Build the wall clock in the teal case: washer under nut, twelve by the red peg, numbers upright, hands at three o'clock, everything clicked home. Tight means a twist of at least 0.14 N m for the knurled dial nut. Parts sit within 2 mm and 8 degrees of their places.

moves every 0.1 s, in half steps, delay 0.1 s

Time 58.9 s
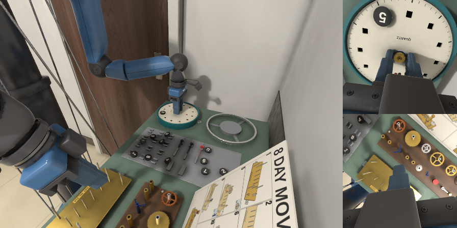C534 R463575302541589520543500410000e381554335 L505612421500600500536500593025e425557425

hold
L500498500500500500475
hold
hold
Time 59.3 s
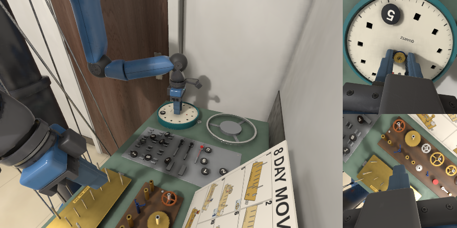C534 R463575302541589520543500410000e381554335 L505612421500600500528500596025e425557425

hold
L500500500500508500500
L500502500500544500500
L500502500500580500500
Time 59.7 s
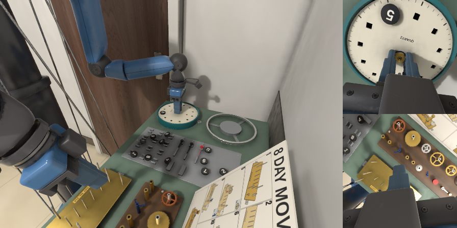C534 R463575302541589520543500410000e381554335 L505612421500600500530500595018e425557425

L500502500500596500500
L500502500500600500500
L500502500500602500500
L500502500500600500500
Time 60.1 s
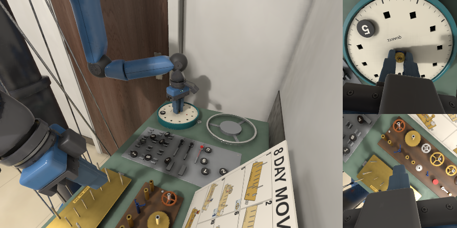C534 R463575302541589520543500410000e381554335 L505612421500600500584500555018e425557425

L500502500500600500500
L500502500500600500500
L500502500500600500500
L500502500500602500500
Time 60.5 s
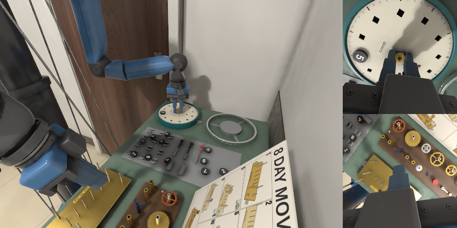C534 R463575302541589520543500410000e381554335 L505612421500600500598500481018e425557425

L500502500500600500500
L500502500500600500500
L500502500500600500500
L500502500500600500500
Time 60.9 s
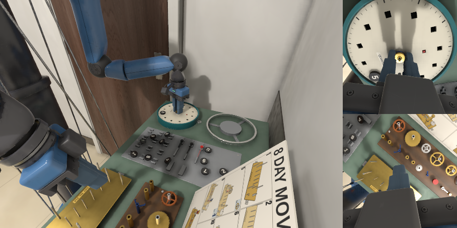C534 R463575302541589520543500410000e381554335 L505612421500600500557500418018e425557425

L500502500500602500500
L500502500500602500500
L500502500500600500500
L500502500500600500500
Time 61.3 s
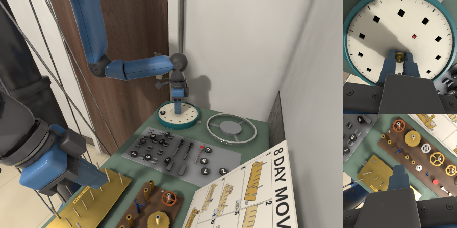C534 R463575302541589520543500410000e381554335 L505612421500600500483500402018e425557425

L500502500500600500500
L500502500500600500500
L500502500500600500500
L500502500500600500500
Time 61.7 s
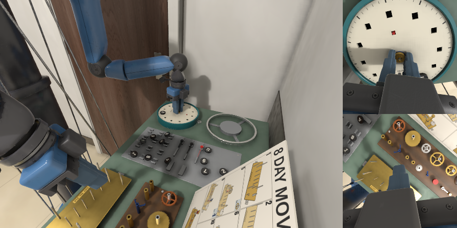C534 R463575302541589520543500410000e381554335 L505612421500600500419500441018e425557425

L500502500500600500500
L500502500500600500500
L500502500500602500500
L500502500500602500500
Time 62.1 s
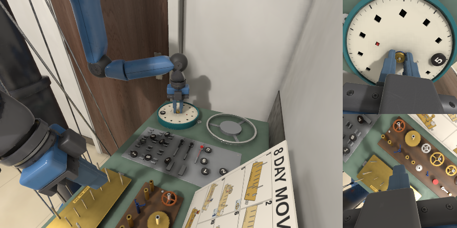C534 R463575302541589520543500410000e381554335 L505612421500600500401500514018e425557425

L500502500500600500500
L500502500500600500500
L500502500500600500500
L500502500500594500500
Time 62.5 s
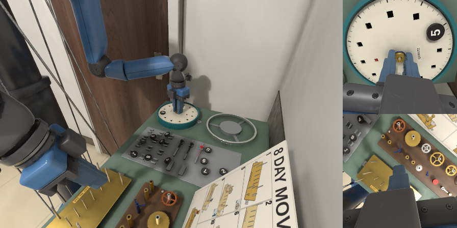C534 R463575302541589520543500410000e381554335 L505612421500600500439500579018e425557425

L500502500500558500500
hold
L500502500500502500500
hold
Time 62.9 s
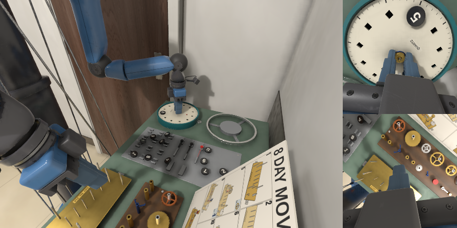C534 R463575302541589520543500410000e381554335 L505612421500600500480500598018e425557425

L500502500500500500510
L500502500500500500507
hold
hold
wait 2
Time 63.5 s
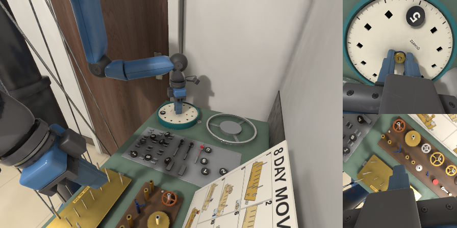C534 R463575302541589520543500410000e381554335 L505613421500600500480500598025e425557425

L500500500500492500500
L498498500500456500500
L498498500500418500500
L500498500500402500500
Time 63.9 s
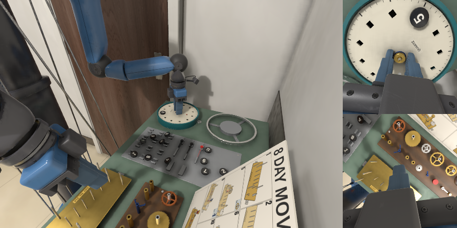C534 R463575302541589520543500410000e381554335 L505613421500600500466500594025e425557425

L500498500500398500500
L500500500500398500500
L500500500500400500500
L500500500500400500500
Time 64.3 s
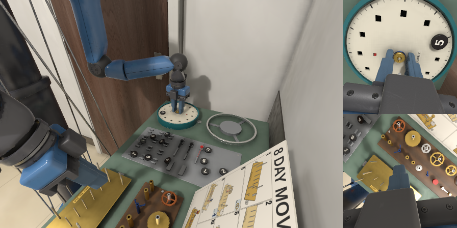C534 R463575302541589520543500410000e381554335 L505613421500600500410500544025e425557425

L500500500500400500500
L500500500500398500500
L500498500500398500500
L500498500500400500500
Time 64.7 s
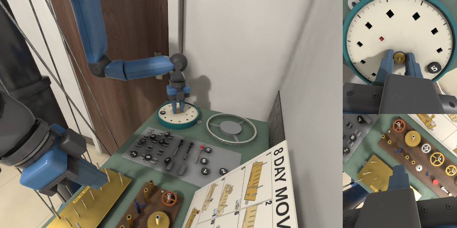C534 R463575302541589520543500410000e381554335 L505613421500600500405500468025e425557425

L500500500500400500500
L500500500500398500500
L500500500500398500500
L500500500500400500500
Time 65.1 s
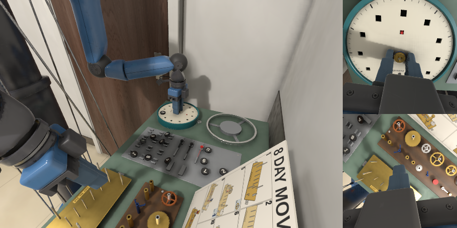C534 R463575302541589520543500410000e381554335 L505612421500600500456500410025e425557425

L500500500500400500500
L500500500500400500500
L500500500500398500500
L500498500500398500500
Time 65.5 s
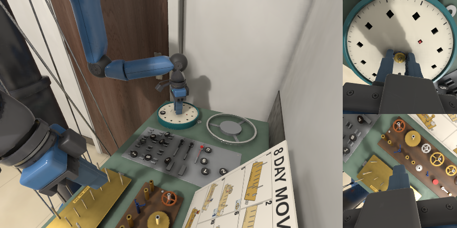C534 R463575302541589520543500410000e381554335 L505613421500600500531500405025e425557425

L500498500500400500500
L500500500500400500500
L500500500500398500500
L500500500500398500500
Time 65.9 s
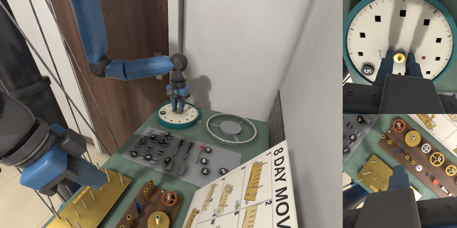C534 R463575302541589520543500410000e381554335 L505612421500600500589500454025e425557425

L500500500500400500500
L498500500500400500500
L498500500500406500500
L500500500500442500500
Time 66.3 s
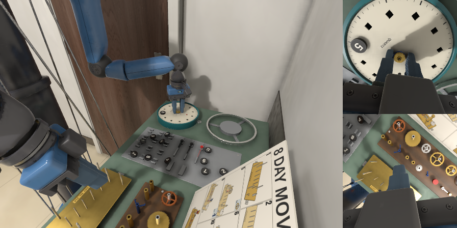C534 R463575302541589520543500410000e381554335 L505613421500600500595500530025e425557425

L500498500500480500500
hold
L500500500500500500475
hold
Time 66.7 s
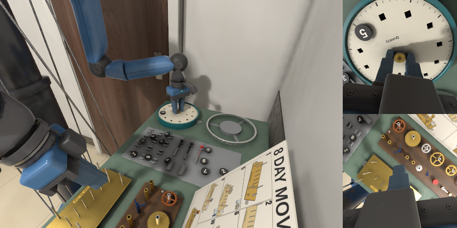C534 R463575302541589520543500410000e381554335 L505612421499600500584500554025e425557425

hold
hold
hold
hold
L500500500500504500500
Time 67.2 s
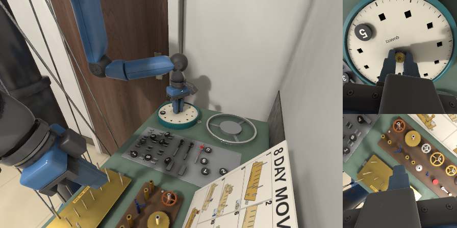C534 R463575302541589520543500410000e381554335 L505612421500600500584500554018e425557425

L500508500500514500500
L500516500500530498500
L500518500500562500500
L500518500500588502500
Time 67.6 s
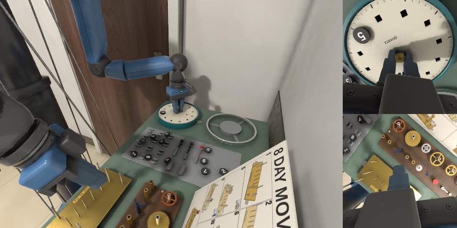C534 R463575302541589520543500410000e381554335 L505613421501600500590499544018e425556425

L500516500500600502500
L498516500500604502500
L498516500500604502500
L498516500500604502500
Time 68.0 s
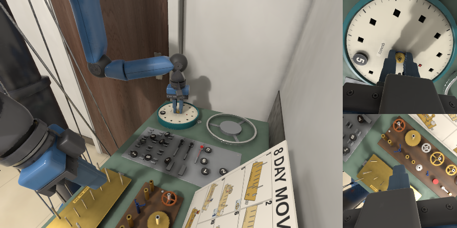C534 R463575302541589520543500410000e381554335 L505613421500600500596500474017e425557425

L500516500498604502500
L500516500498604502500
L500516500500604500500
L500516500500604500500
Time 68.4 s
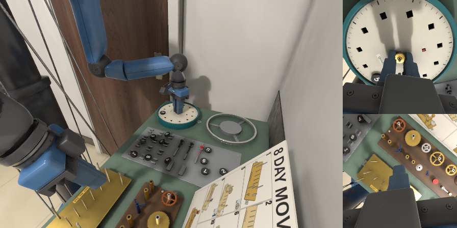C534 R463575302541589520543500410000e381554335 L505613421500600500549500413017e425557425

L500516500500604502500
L500516500500604502500
L500516500500606502500
L500516500500600502500
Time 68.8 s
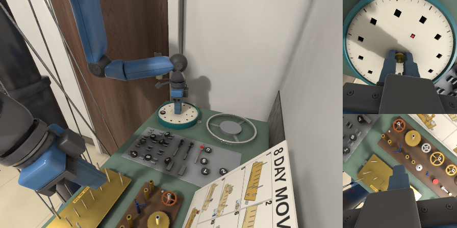C534 R463575302541589520543500410000e381554335 L505613421500600500475500403018e425557425

L500516500500564500500
hold
hold
hold
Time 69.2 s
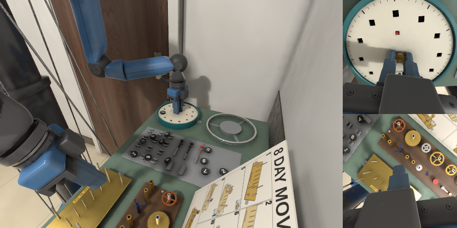C534 R463575302541589520543500410000e381554335 L505613421500600500434500425018e425557425

L500508500
L500502500500504500512
L500500500
hold
L498500500
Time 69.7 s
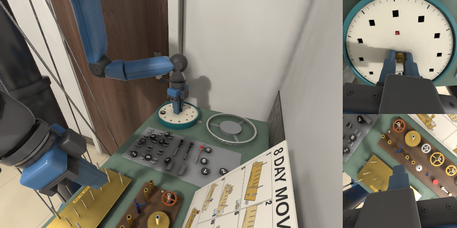C534 R464575302541589520543500410000e381554335 L505613421500600500433500426023e425557425

hold
hold
hold
L500480500
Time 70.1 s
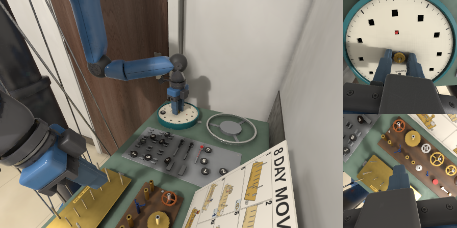C534 R463575302541589520543500410000e381554335 L505613421500600500432500426030e425557425

L498462494500500500504
L482462471498498498500
L462470447496496496500
L449482428496496494500
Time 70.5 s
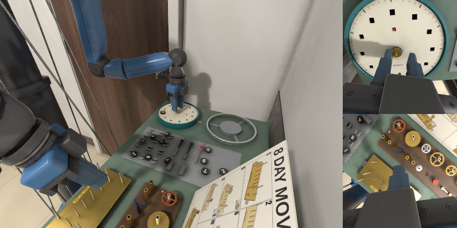C534 R464575302541589520543500410000e381554335 L503607419501600500433500426030e423556425

L442494418496496494500
L440500416494496494500
L442502416494496494500
L444506418494496494500
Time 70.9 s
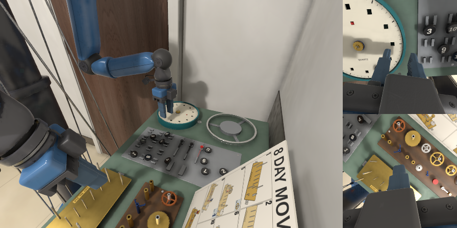C534 R463575302541589520543500410000e381554335 L491604401506600496435501424034e413555431

L446510422494496494500
L458522439494496496500
L473530460
L487520481
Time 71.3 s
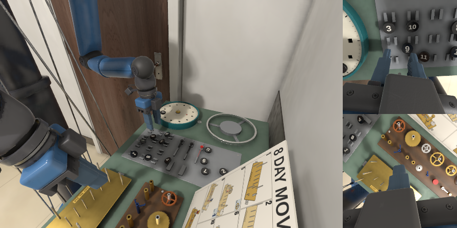C534 R463575302541589520543500410000e381554335 L479607385510599493438501422034e412554440

L496506494498500500500
hold
hold
L502514500
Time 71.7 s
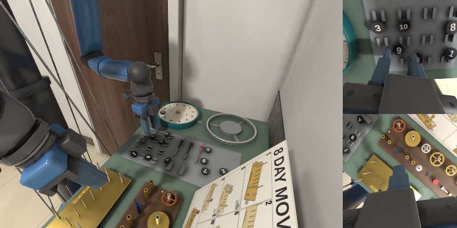C534 R463575302541589520543500410000e381554335 L477610383510599492438500422034e412553441

L504528500
L504528498
L504520498
L502514500
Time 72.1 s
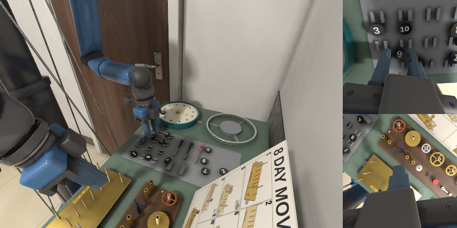C534 R463575302541589520543500410000e381554335 L478614382510599492438500422034e412554440

L500510500
hold
hold
L502498500500500500466
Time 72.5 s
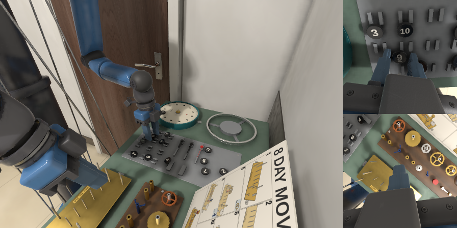C534 R463575302541589520543500410000e381554335 L478617382510599492438500422034e413554440

hold
L500500500
hold
hold
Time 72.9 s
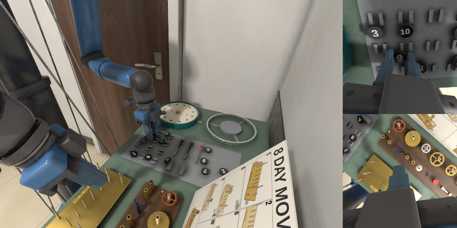C534 R463575302541589520543500410000e381554335 L478616382510599492438500422024e413554440

hold
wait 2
L498480500
L498460506
L508450522
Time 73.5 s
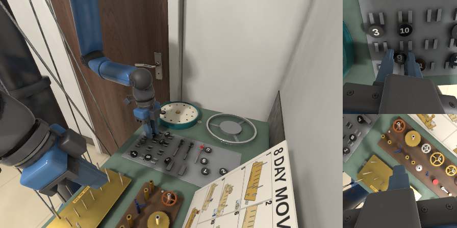C534 R463575302541589520543500410000e381554335 L478613382510599492438500422024e412554440

L523446538502500502500
L538462559504502504500
L547482575504504504500
L552494580504504504500
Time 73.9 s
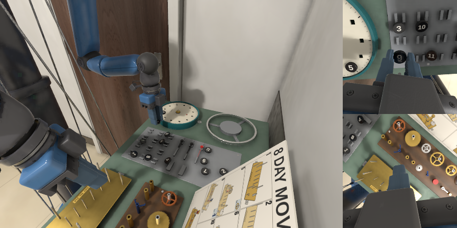C534 R463575302541589520543500410000e381554335 L484604393508599493437500422024e410554437

L554498580506502504500
L554500582506502504500
L554502582504504504500
L554502582504504504500
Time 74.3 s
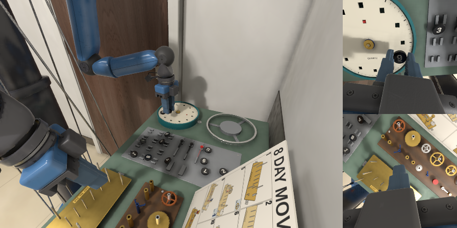C534 R463575302541589520543500410000e381554335 L496603411505600496435500424024e414555428

L554500582506502504500
L554500582506502504500
L550502579504504504500
L541504565504504504500
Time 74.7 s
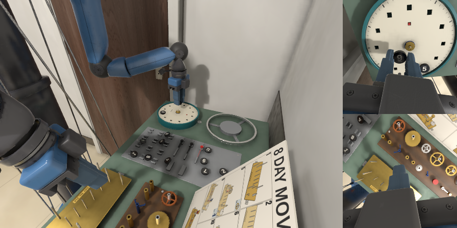C534 R463575302541589520543500410000e381554335 L508604429501600498433500425024e426557424

L529506546
L516504523
L505500508502500500500
hold
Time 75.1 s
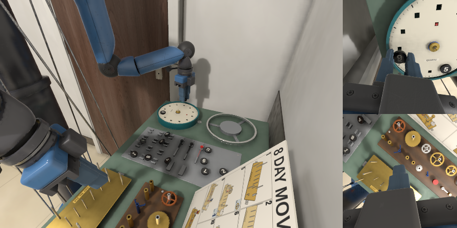C534 R464575302541589520543500410000e381554335 L513605438500600500433500426024e435557425

hold
L500514498496498504500
L500528500492498507500
L502528500
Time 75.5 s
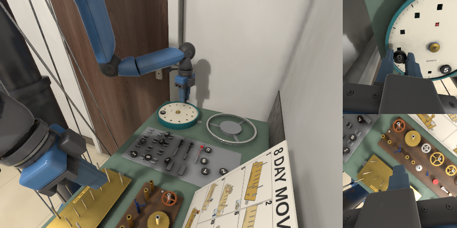C534 R463575302541589520543500410000e381554335 L513607437498600498433497426024e436557425

L500522500498500502500
L498514500
L500508500500500500510
L500504500500500500505
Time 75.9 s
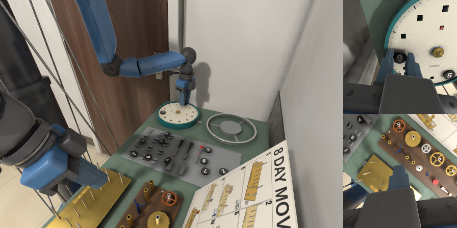C534 R463575302541589520543500410000e381554335 L513611437496600497433495426024e437556426

hold
hold
hold
hold
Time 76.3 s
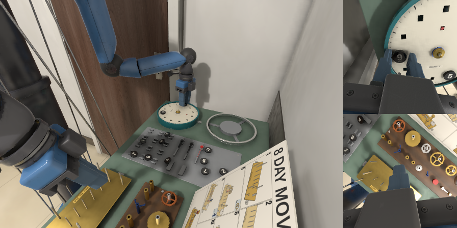C534 R463575302541589520543500410000e381554335 L513612437496600497433495426029e437556426

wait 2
L500494500504500496500
L500490500507500491484
L500492500
L500496500
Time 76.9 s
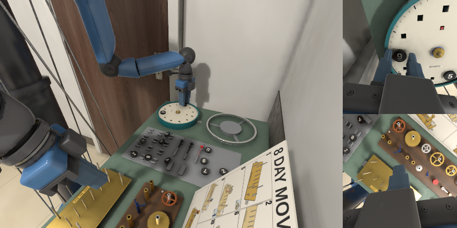C534 R463575302541589520543500410000e381554335 L513611438499600499433499426029e435557425

hold
hold
hold
L500502500
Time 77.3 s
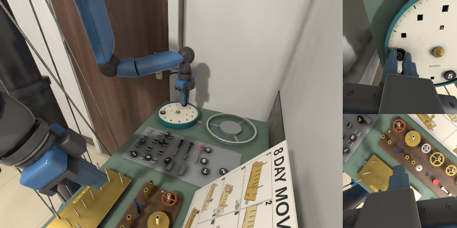C534 R463575302541589520543500410000e381554335 L513610438500600500433500426013e434557425

L500508500
L500516500
L498520500
L498526500
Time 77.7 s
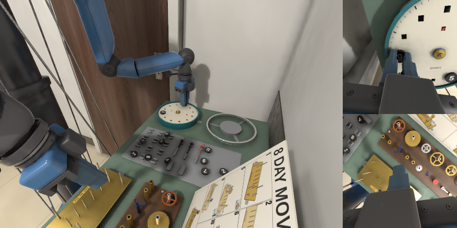C534 R463575302541589520543500410000e381554335 L513612438500600500433500426013e435557425

L498528500
hold
hold
L498494498
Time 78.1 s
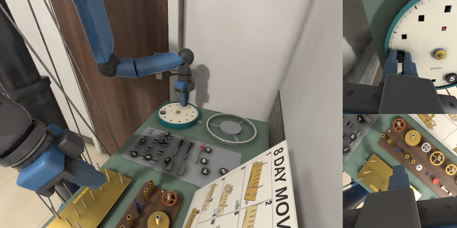C534 R463575302541589520543500410000e381554335 L513612438501600500433501426013e435556425

L496466494500498502521
L488456469500496500500
L471470438500496500500
L462484419500494500500
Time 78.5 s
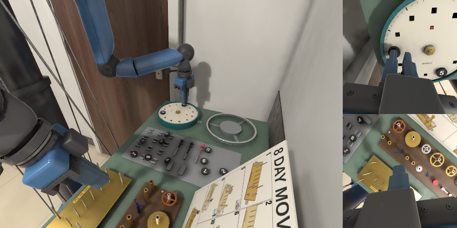C534 R464575302541589519543500410000e381554335 L511606433500600500434500424014e433557425

L459494411500494500500
L461500411500494500500
L461500411498494500500
L461500411498494500500
